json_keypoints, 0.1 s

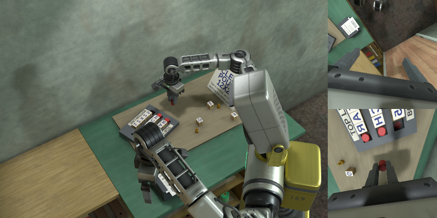R 465 -418 104, -1 1 -100, 84 -54 -1, 19. L 372 233 448, 0 0 -100, 0 100 0, 110. Base. Camera 160 836 1453, 18 -65 -74, -97 -23 -4
{"right": {"points": [465.8, -418.4, 223.7, 448.0, -407.0, 103.9, 481.3, -428.1, 103.5]}, "left": {"points": [371.5, 232.9, 568.4, 371.6, 297.8, 448.4, 371.6, 167.8, 448.5]}, "base": [0.0, 0.0, 0.000]}

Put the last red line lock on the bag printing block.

{"right": {"points": [522.0, -405.4, 218.7, 513.0, -400.6, 98.8, 530.7, -410.0, 98.7]}, "left": {"points": [371.5, 233.2, 568.3, 371.6, 298.0, 448.2, 371.5, 168.0, 448.3]}, "base": [0.2, 0.0, 0.000]}
